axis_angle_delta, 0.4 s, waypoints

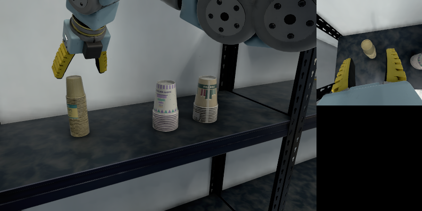R 688 201 185, 64 10 -76, 16 -99 0, 78. Camera 80 273 316, 85 -39 -35, -41 -91 0

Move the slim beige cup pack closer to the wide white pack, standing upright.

position: 5.6 1.1 -7.9; rotation: 0.83 0.54 0.12 0.1; gripper: 7.8
